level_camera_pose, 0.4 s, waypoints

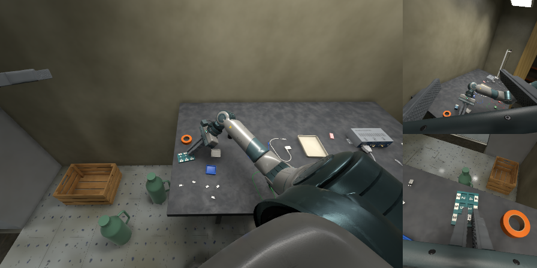R -56 715 550, -65 74 -16, -23 0 97, 10. L -399 211 399, 86 8 50, 49 -39 -78, 128. Camera 743, 0 73 69, 100 0 0
R486679388435574484477500597010 L400553350586508550549461422128

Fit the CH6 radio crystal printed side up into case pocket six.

R486680388435574484476500597007 L400553350586508550549462422128
